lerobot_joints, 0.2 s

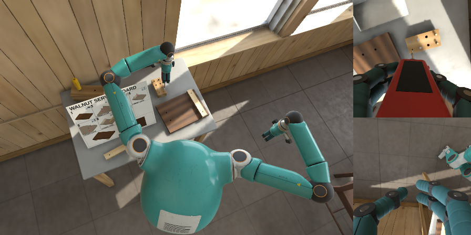R joints 92 140 -53 133 125 -88 -106, 279 -413 235, 0 0 -100, -62 78 -1, 13, tips 0 -16 145, 12 14 146, -12 14 146. L joints 125 66 -78 93 -73 95 68, 538 176 219, 0 -1 -100, 98 21 0, 35, tips 0 27 145, 12 -26 146, -12 -26 146. Torso joints 376. Base. Camera -177 120 1359, 39 -3 -92, 14 -99 9
{"right_j1.pos": 92.3, "right_j2.pos": 139.9, "right_j3.pos": -52.7, "right_j4.pos": 132.5, "right_j5.pos": 124.6, "right_j6.pos": -87.6, "right_j7.pos": -106.1, "right_grip.pos": 10, "right_thumb_x.pos": 0.0, "right_thumb_y.pos": -15.6, "right_thumb_z.pos": 145.3, "right_index_x.pos": 11.5, "right_index_y.pos": 14.1, "right_index_z.pos": 146.5, "right_middle_x.pos": -11.5, "right_middle_y.pos": 13.9, "right_middle_z.pos": 146.5, "left_j1.pos": 125.3, "left_j2.pos": 66.2, "left_j3.pos": -77.8, "left_j4.pos": 93.0, "left_j5.pos": -73.4, "left_j6.pos": 95.3, "left_j7.pos": 67.6, "left_grip.pos": 28, "left_thumb_x.pos": 0.0, "left_thumb_y.pos": 26.6, "left_thumb_z.pos": 145.0, "left_index_x.pos": 11.5, "left_index_y.pos": -25.7, "left_index_z.pos": 146.1, "left_middle_x.pos": -11.5, "left_middle_y.pos": -26.0, "left_middle_z.pos": 146.0, "t1.pos": 375.7, "forward.pos": 0.0, "left.pos": 0.0, "turn_left.pos": 0.0}

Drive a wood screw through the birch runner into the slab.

{"right_j1.pos": 92.3, "right_j2.pos": 139.9, "right_j3.pos": -52.8, "right_j4.pos": 132.5, "right_j5.pos": 124.6, "right_j6.pos": -87.5, "right_j7.pos": -106.2, "right_grip.pos": 10, "right_thumb_x.pos": 0.0, "right_thumb_y.pos": -15.7, "right_thumb_z.pos": 145.3, "right_index_x.pos": 11.5, "right_index_y.pos": 14.3, "right_index_z.pos": 147.0, "right_middle_x.pos": -11.5, "right_middle_y.pos": 14.0, "right_middle_z.pos": 146.9, "left_j1.pos": 127.7, "left_j2.pos": 63.3, "left_j3.pos": -77.2, "left_j4.pos": 90.5, "left_j5.pos": -72.5, "left_j6.pos": 97.8, "left_j7.pos": 68.9, "left_grip.pos": 16, "left_thumb_x.pos": 0.0, "left_thumb_y.pos": -7.1, "left_thumb_z.pos": 129.2, "left_index_x.pos": 11.5, "left_index_y.pos": 0.2, "left_index_z.pos": 136.2, "left_middle_x.pos": -11.5, "left_middle_y.pos": -0.1, "left_middle_z.pos": 137.0, "t1.pos": 375.7, "forward.pos": 0.0, "left.pos": -0.1, "turn_left.pos": 0.0}
